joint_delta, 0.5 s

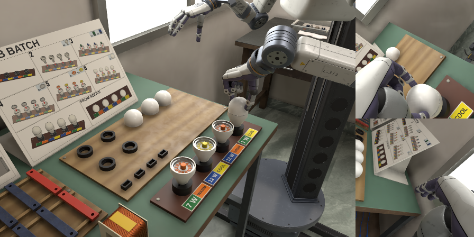R joints 10 30 -32 133 15 -67 22, 464 -83 988, 30 16 -94, 83 44 34, 96, tips 15 -12 123, 21 106 124, 4 106 125, -13 107 122, -28 104 102. L joints -33 45 25 130 76 -73 -42, 317 319 933, 0 -1 -100, -59 81 0, 29, tips 15 -17 124, 15 -75 125, 7 -45 62, -10 -43 56, -22 -42 50. Torso joints 782. Base. Camera 489 1061 1358, 0 -84 -55, -100 -1 1

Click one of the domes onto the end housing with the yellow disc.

R504497498496500498499500t500500500 L502494480481490514483486t501483497i502516497m500500500r500501500l500500500 B500500500
